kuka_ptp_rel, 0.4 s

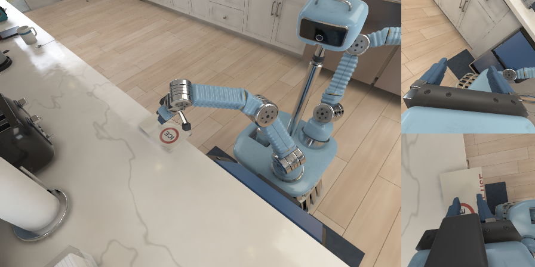R joints 18 -21 -90 48 -44 93 52, -339 -534 973, -57 -2 -82, -3 100 0, 40. L joints -14 -14 -23 86 26 89 127, 382 294 963, 35 -73 -59, -74 -60 30, 94. Torso joints 252. Camera 224 -837 1591, -49 41 -76, 71 70 -8

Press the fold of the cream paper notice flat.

R: PTP_REL {A1 -5.34, A2 -5.08, A3 -4.93, A4 -3.03, A5 -4.89, A6 -2.48, A7 -1.68}
L: PTP_REL {A1 0.01, A2 0.10, A3 -0.05, A4 -0.03, A5 0.04, A6 -0.01, A7 -0.05}
